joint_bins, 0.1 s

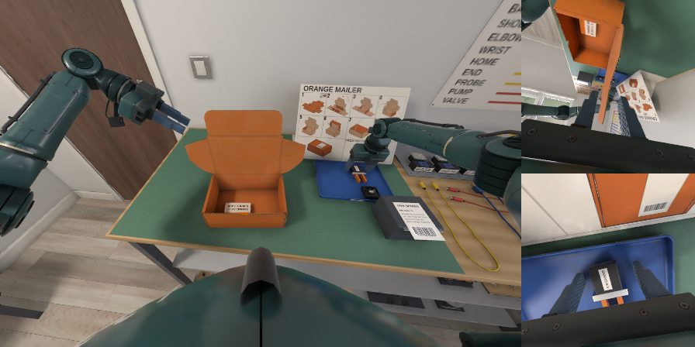R joints 86 37 -112 45 104 -61 9, 625 -393 869, 16 -1 -99, -4 -100 0, 74. L joints 66 45 -40 76 113 -94 122, 529 209 1120, 0 -79 -61, 100 0 -1, 32. Torso joints 424. Base. Head 0 45. Camera 111 0 1354, 71 0 -71, 0 -100 0

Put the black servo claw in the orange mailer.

128 128 128 129 128 128 128 79 128 128 128 128 128 128 128 74 128 128 128 128 128 128
